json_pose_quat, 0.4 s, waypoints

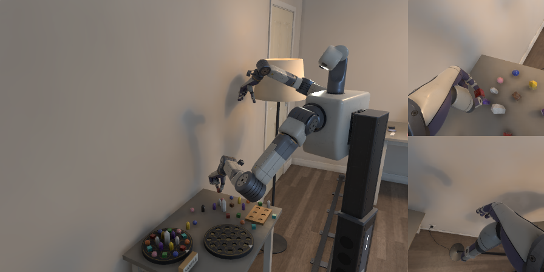R 606 -54 572, 0 0 -100, 100 0 0, 96, tips 15 -12 123, 21 106 124, 4 106 125, -13 107 122, -28 104 102. L 518 266 125, 1 0 -100, -98 18 -1, 6, tips 15 -32 124, 16 -62 125, 6 -45 63, -10 -42 56, -22 -42 51. Camera -529 1269 886, 72 -62 -30, -66 -75 -2
{"right": {"position": [0.606, -0.054, 0.572], "rotation": [0.001, -0.707, -0.707, 0.000], "gripper": 0.096, "thumb": [0.015, -0.012, 0.123], "index": [0.021, 0.106, 0.124], "middle": [0.004, 0.106, 0.125], "ring": [-0.013, 0.107, 0.122], "little": [-0.028, 0.104, 0.102]}, "left": {"position": [0.518, 0.266, 0.125], "rotation": [0.003, -0.641, 0.768, -0.002], "gripper": 0.006, "thumb": [0.015, -0.032, 0.124], "index": [0.016, -0.062, 0.125], "middle": [0.006, -0.045, 0.063], "ring": [-0.010, -0.042, 0.056], "little": [-0.022, -0.042, 0.051]}}

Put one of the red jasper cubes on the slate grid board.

{"right": {"position": [0.605, -0.054, 0.572], "rotation": [0.000, -0.708, -0.707, 0.000]}, "left": {"position": [0.376, 0.330, 0.125], "rotation": [0.001, -0.719, 0.695, 0.000], "gripper": 0.000, "thumb": [0.016, -0.043, 0.120], "index": [0.018, -0.050, 0.121], "middle": [0.006, -0.044, 0.063], "ring": [-0.011, -0.042, 0.056], "little": [-0.021, -0.041, 0.051]}}
